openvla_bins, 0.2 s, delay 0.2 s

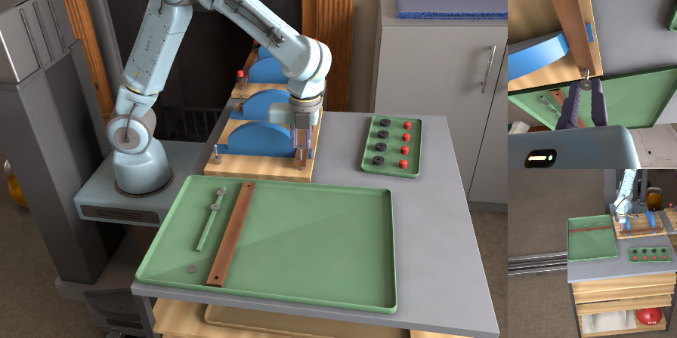R 113 -60 1046, 6 81 58, 98 7 -20, 17. Base. Camera 654, -6 -81 -58

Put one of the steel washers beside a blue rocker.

128 130 129 128 128 128 0 128 128 128
